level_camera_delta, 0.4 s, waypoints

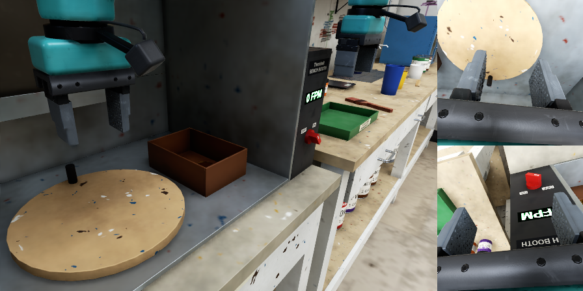R 298 91 642, 0 100 0, -71 0 -71, 94. L -153 125 341, -2 100 2, -70 0 -72, 55. Camera 346, 1 40 92, 100 -2 0

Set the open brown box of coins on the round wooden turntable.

R500500500 L520540580504498504487
